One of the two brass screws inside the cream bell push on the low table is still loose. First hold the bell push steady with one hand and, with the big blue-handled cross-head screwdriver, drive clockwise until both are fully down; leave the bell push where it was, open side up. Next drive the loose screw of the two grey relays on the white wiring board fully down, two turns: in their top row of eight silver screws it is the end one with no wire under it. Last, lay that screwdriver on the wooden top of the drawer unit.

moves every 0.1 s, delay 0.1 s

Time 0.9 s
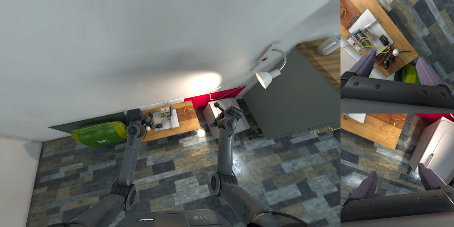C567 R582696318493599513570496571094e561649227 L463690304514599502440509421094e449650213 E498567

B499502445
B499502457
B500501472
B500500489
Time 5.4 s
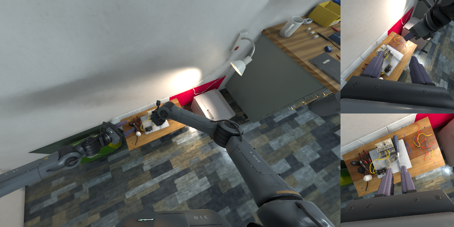C567 R480693326491590542598500522020e559616276 L440664299554556563576500435060e358579216 E498567

hold
R500503500e500505498 L500503500
R500508500e500510498 L500508500e500507502
R500514499e500515500 L500514499e500513501
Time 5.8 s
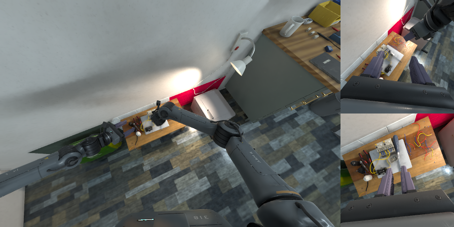C567 R480694326491591541598500521020e559616276 L440665299554556563576500435060e358578216 E498567

R500519499e500519500 L500519500e500519501
R500524500e499521500 L500524500e501522502
R500525500e499521499 L500525500e501523503
R500522500e499520500 L500522500e500521501
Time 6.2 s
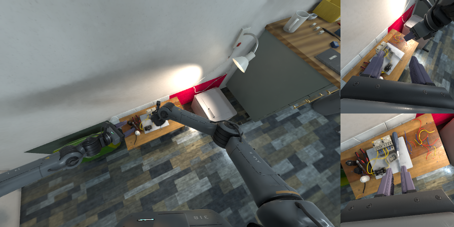C567 R480695326491591542598500521020e559616276 L440666299554556563576500435060e358578217 E498567

R500520500e500520500 L500520500e500520500
R500520500e500521500 L500520500e500520500
R500521500e500521500 L500520500e500521500
R500521500e500521500 L500520500e500521500
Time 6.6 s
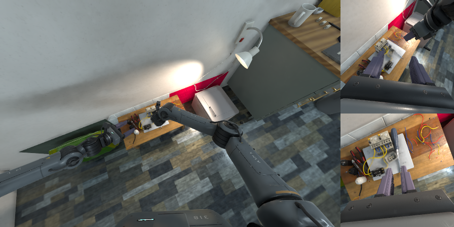C567 R480695326491591542598500521020e559616276 L440666299554556563576500435060e358578217 E498567

R500520500e500521500 L500521500e500521500
R500520500e500521500 L500520500e500521500
R500521500e500521500 L500521500e500521500
R500520500e500521500 L500520500e500521499
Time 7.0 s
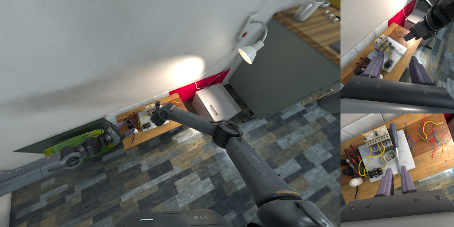C567 R480695326491590542598500521020e559617276 L440666299554556563576500435060e358579217 E498567

R500521500e500521500 L500521500e500521500
R500521500e500521500 L500521500e500521500
R500521500e500521500 L500520500e500521500
R500517500e500520500 L500518500e500519498
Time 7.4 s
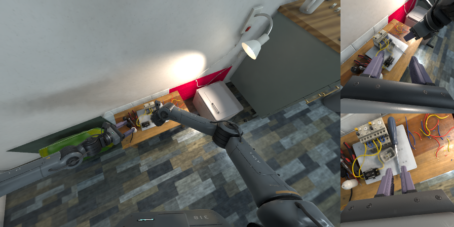C567 R480695326491591542598500521020e559616276 L440666299554556563576500435060e358578217 E498567

R500513500e501518501 L500513500e499517497
R500507500e500511501 L500507500e499510497
Le500503500
hold
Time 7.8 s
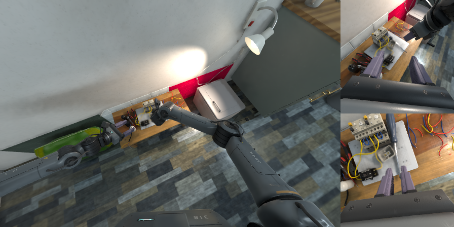C567 R480693326491590542598500521020e559616276 L440664299554556563576500435060e358578216 E498567

hold
hold
hold
R499510504
R498521510
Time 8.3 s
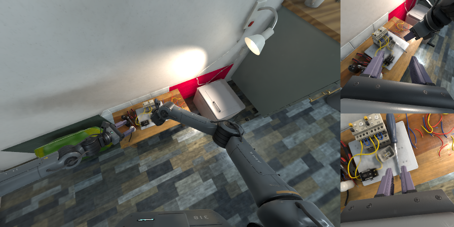C567 R479693326491591542598500521020e559617276 L440664299554556563576500435060e358578216 E498567

R496535516500501500500
R495545519
R496542514
R498532508
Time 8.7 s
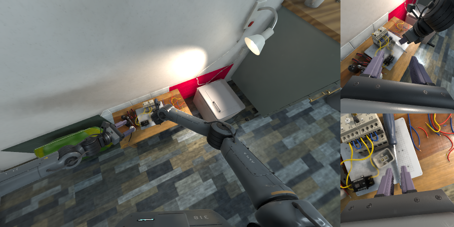C567 R478707332492591541598500520020e551617274 L440664299554556563576500435060e358578216 E498567

R500521503
R501512501
R500505501
L500500500
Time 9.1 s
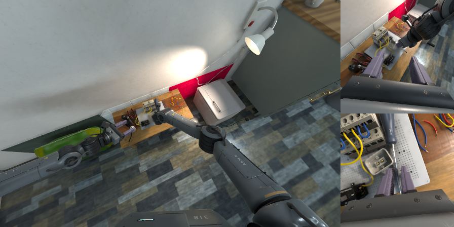C567 R478717335491591541598500520020e543619271 L440664299554556563576500435060e358578216 E498567

hold
hold
hold
hold
R500502500
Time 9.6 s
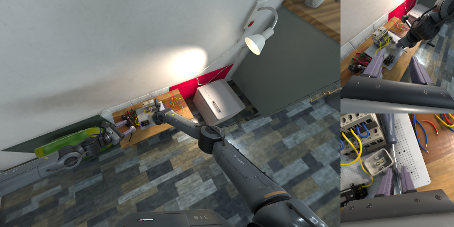C567 R478718335491591542598500520020e543619271 L440664299554556563576500435060e358578216 E498567

R500504500
R500506499
R500506499
R500500500
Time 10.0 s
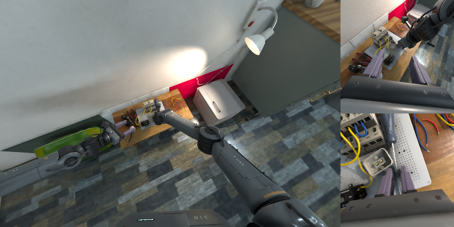C567 R477719335491590542598500520020e542619271 L440664299554556563576500435060e358578216 E498567

hold
hold
hold
hold
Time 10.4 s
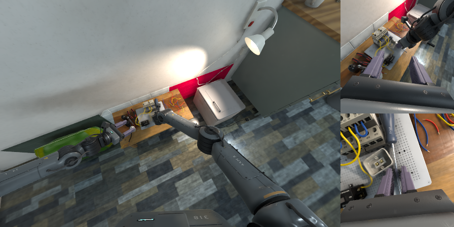C567 R477719335491591542598500520020e542619271 L440664299554556563576500435060e358578216 E498567

hold
R500500500500500500480
hold
hold
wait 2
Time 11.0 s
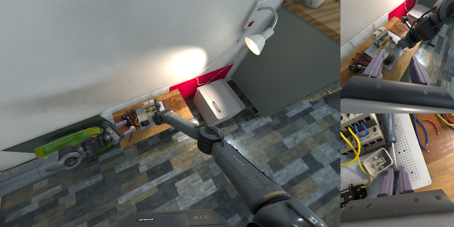C567 R477719335491591542598500520007e542619271 L440664299554556563576500435060e358578216 E498567

hold
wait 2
R501497500
R502491500
R504479499503500501500
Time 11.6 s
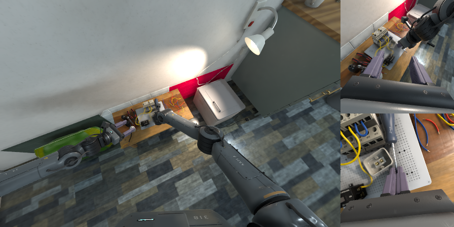C567 R478718335491591541598500521005e542619271 L440664299554556563576500435060e358578216 E498567

R505468497507500502500
R507461493512499502500
R508458487517497503500
R508464482515491505500
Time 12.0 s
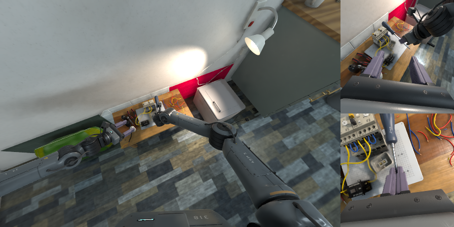C567 R480703332488584553598500522005e563616276 L440664299554556563576500435060e358578216 E498567

R508474480510483506500
R509482481507478506500 L501499501498500499500
R510485481505475506500 L503498502495500498500
R510486481505474505500 L506496503489500496500
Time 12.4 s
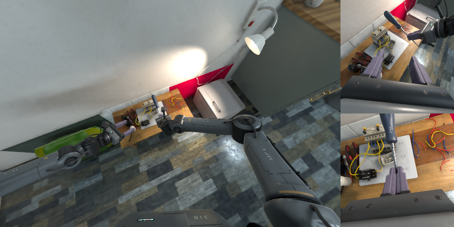C567 R483693325470574560591503542005e578608280 L440664299554556562576498435060e358578216 E498567

R509486480505474505500 L510494504483500494500
R509486479505474506500 L511492504478499493500
R510485479505475506500 L512491504476499492500
R511486478505475506500 L513490505476499491500
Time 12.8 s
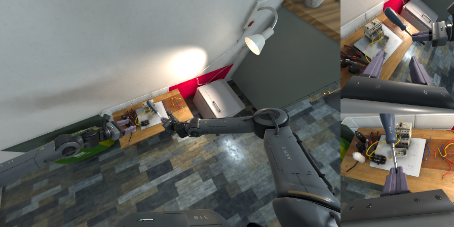C567 R488687315443567547567505574005e593598281 L444662300559565548575477438060e358576220 E498567

R511487478505474506500e528490490 L512490504476499491500
R511486478505474506500e526492489 L512490504476500492500
R511487478504475505500e522492490 L513489504476500492500
R509490483503481504500e515495492 L513488505476500491500
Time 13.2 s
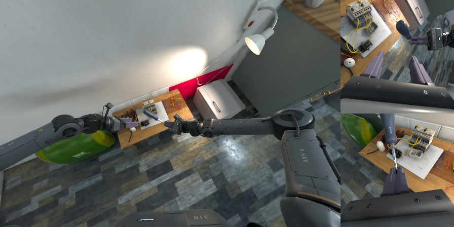C567 R494680304421558523529502596005e607591276 L450656302569569521570444456060e362575234 E498567

R506493490502488503500e510498494 L512489504476499491500
R503497495501494501500e506500496 L512488504477499492500
L512489504477500492500
R499500500500500501500 L509491504482500494500
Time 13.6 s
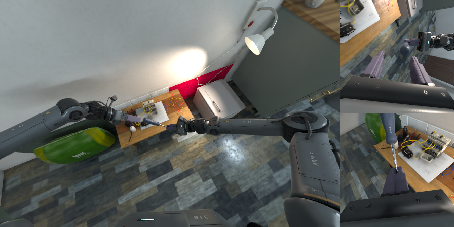C567 R496677300417555511513500599005e610591275 L455652304577564500562425478060e366576242 E498567

L506494502490500496500
R500500500 L503497500495500498500
hold
hold
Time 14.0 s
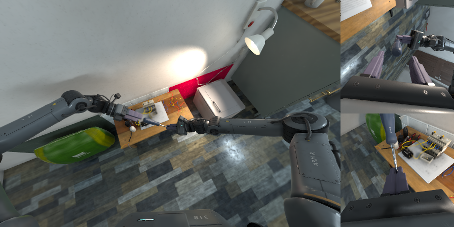C567 R496677300417554511513500599005e610591274 L458649305581557489557418493060e370577248 E498567

hold
L504503500
L509507499
L521515497
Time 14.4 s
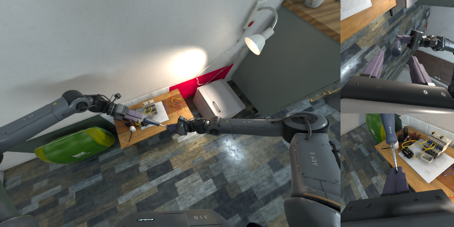C567 R496677300417554511513500599005e610591274 L459650305581557489557418493060e370577248 E498567

L531523496e512511513
L536526495
L535524496
L528520496
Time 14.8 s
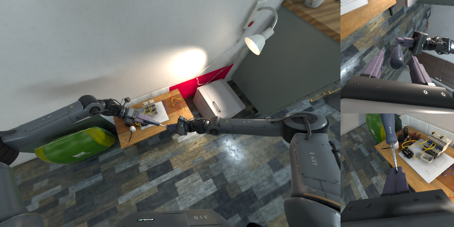C567 R496678300417554511513500599005e610591275 L470658304581557489557418493060e375582254 E498567

L519514497501499500500
L510508498
L505503499
L502501500
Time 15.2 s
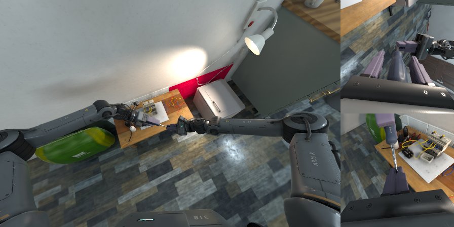C567 R496678300417554511513500599005e610591275 L480665302581557490557418493060e379588257 E498567

hold
hold
hold
L500500500500500501460
L500500500500500501460
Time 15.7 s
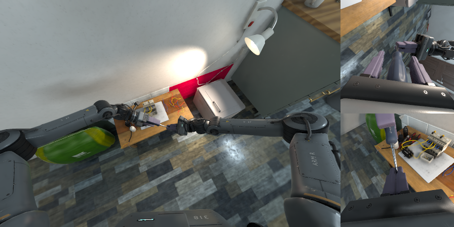C567 R496678300417554511513500599005e610591274 L480665302581557490557418493060e380588257 E498567

L501500500500500500460
hold
hold
L500501500500500500460
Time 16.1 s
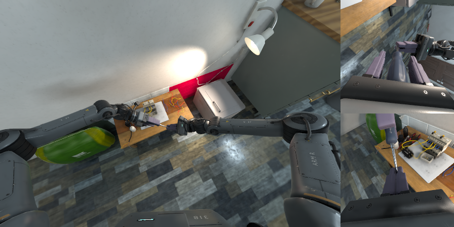C567 R496678300417554511513500599005e610591274 L480665302581558490557418493048e380588257 E498567

L500501500500500500467
hold
L501500500
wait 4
R499500500500500500525
hold
hold
hold
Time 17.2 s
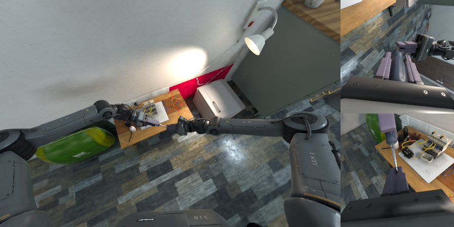C567 R496678300417554511513500599005e610591274 L480665302581557490557418493030e380588257 E498567

hold
hold
hold
hold
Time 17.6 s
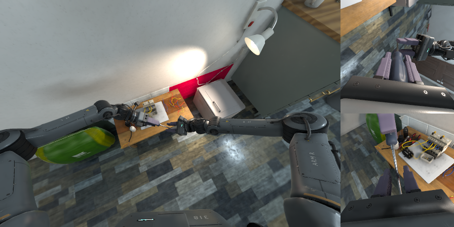C567 R496678300417554511513500599030e610591275 L480666302581558490557418493030e380588257 E498567

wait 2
R506496500500500500537
R512492499 L499500501
R519489500500502500500 L499499503496497502500
R520489503500505499500 L497497507491493505500
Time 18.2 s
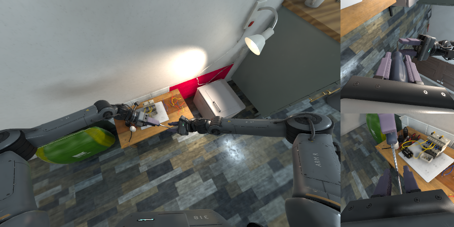C567 R498676300417554511513500599030e612590273 L480666302581558490557418493030e380588257 E498567

R505500511500512499500 L492495515484485510500
R485513519500517500500 L486493523476478514500
R473521522499520500500 L480492528473473516500
R472522525499521499500 L478494531474471516500
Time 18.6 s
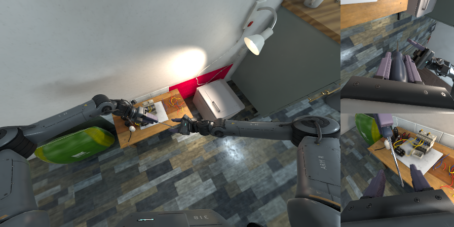C567 R500676304420555524529500596065e613592271 L477664308575566492565429525030e381586260 E498567

R475522524500521499500 L481495531475469516500
R477523523500522499500e464530506 L483495531475468516500e517488519
R477523523500522499500 L483496530477467516500e519488518
R475522524500521499500 L482496530479466516500e521492517
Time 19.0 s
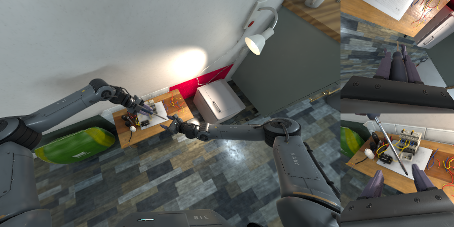C567 R489686314432556547558501582067e600604274 L468661322560579494554464576030e387581266 E498567

R474523524500520499500 L484497529481465515500e523494517
R475523524500518499500 L486499528483463514500e523493516
R478524525500512500500 L487500527485462515500
R479525528500506500500 L489500525485462515500
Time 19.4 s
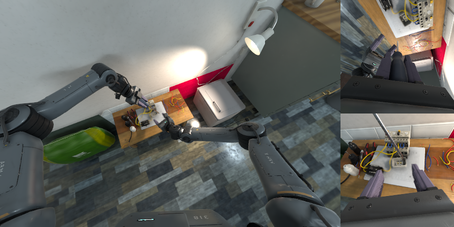C567 R478696325450557565579500561067e581617274 L461660334544590497510499600030e396578274 E498567

R480525531 L499504517487462514500
R481524529 L507509509490461514500e528497513
R486517520 L513513502493460514500e526494512
R492511509 L516515498494460514500e531494512
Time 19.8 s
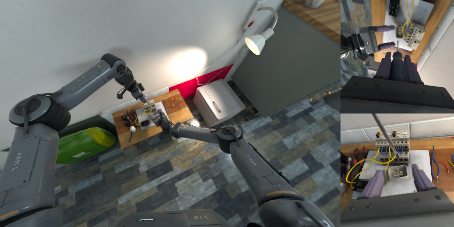C567 R469707338453557567582500557067e562623271 L459662342524597498451514586030e409577280 E498567

R498505504 L518517496495460513500e534499510
L518516498498462512500e535500509
L513513499499472509500e528502505
L507507499500484505500e517500503
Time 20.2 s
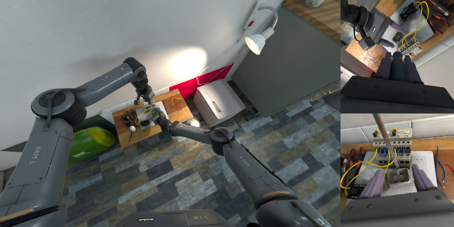C567 R467710341453557567582500557067e557624270 L467669341504600500410504543030e424576285 E498567

L501503499500493502500e507499501
hold
hold
hold
